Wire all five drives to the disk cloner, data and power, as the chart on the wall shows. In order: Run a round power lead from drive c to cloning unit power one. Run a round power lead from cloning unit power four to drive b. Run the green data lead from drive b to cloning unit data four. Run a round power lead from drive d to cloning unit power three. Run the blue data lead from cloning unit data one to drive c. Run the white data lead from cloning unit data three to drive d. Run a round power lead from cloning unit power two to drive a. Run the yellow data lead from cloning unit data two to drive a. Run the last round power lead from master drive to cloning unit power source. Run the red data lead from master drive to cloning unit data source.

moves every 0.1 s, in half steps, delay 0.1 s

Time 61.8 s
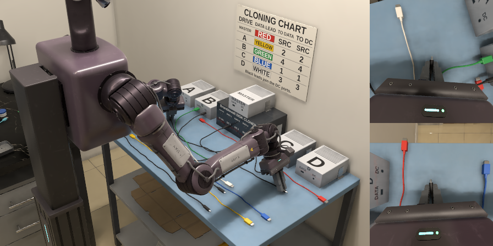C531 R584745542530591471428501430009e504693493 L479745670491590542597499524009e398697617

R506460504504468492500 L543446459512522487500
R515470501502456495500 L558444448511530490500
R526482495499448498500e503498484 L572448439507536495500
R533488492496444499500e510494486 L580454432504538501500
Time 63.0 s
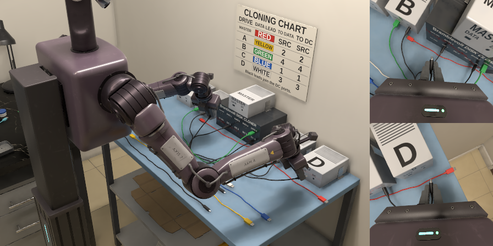C531 R601733544540591514533500406009e509689488 L527721632524589539587499450009e426692612

R521526512500466500500 L584510445495536504500
R515534512500474500500 L571520456498532501500
R509530507499484498500 L552540473499526498500
R503520503 L535558490499518498500
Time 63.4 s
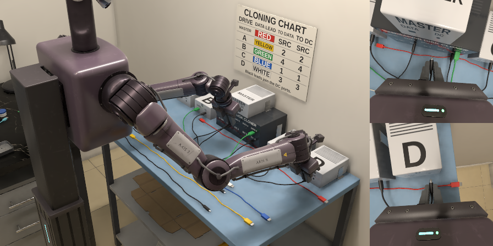C531 R606739546533591524558501418009e516684489 L547723619529591530570501428009e442684607

R499510503502498499500 L518566502499512498500
L507562508499508498500
L501546508
L498528507499502498500
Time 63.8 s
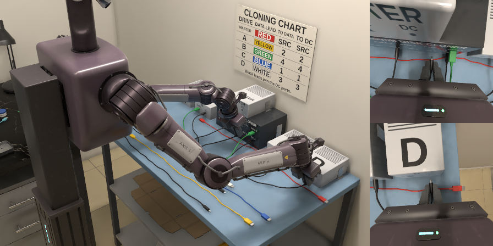C531 R608742547533591526560501420009e516683489 L553737618532591526561501421009e445681607

L497512503
hold
hold
hold
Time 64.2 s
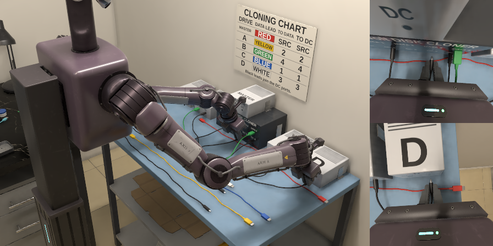C531 R607742547533591526560501420009e516683489 L553741619533591525561500420009e445680608

hold
R496496501
R495496504 L494498500
hold
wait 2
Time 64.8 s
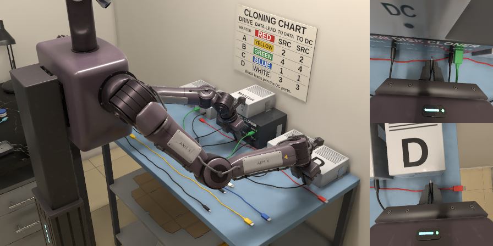C531 R607742548533591526560501420009e516683489 L553741619533591525561500420009e445681608

hold
hold
hold
R496496499
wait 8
R503498503 L502498506
R509496507 L508498510
R512496511 L510496511
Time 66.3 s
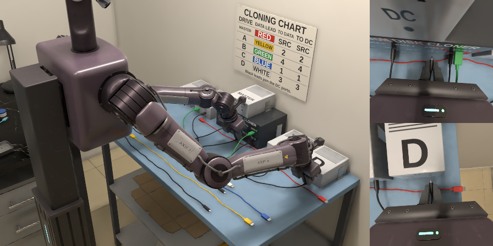C531 R608742548533591526560501420009e516683489 L553741620533591525561500420009e445680608

R513496512 L510498511
R510496511499500498500 L512496511
R513496512499500498500 L512498511
R515496514 L515498514501500497500
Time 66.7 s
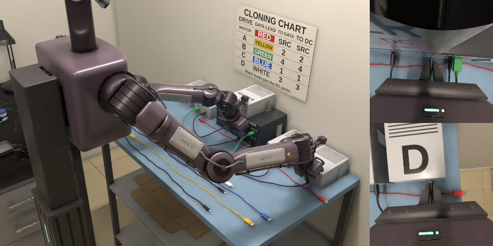C531 R610742550533591525561500420009e519681493 L556741622532591525560500420009e449677607

R518496515 L515498514
R518496515 L515498514
hold
hold
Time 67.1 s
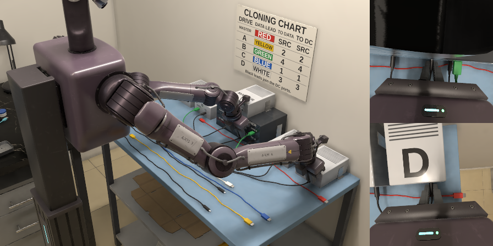C531 R612742551532592525561500421010e521678496 L557741623532591525560500420009e452673606

hold
R503496503 L501498502
R496496499502500495512 L496498499501500496512
R495496498 L495496498501500497500
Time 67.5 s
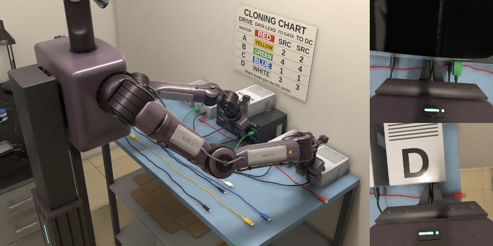C531 R612742551532591525561500421010e521678495 L557741623533591525561500420009e451674606

hold
hold
hold
hold
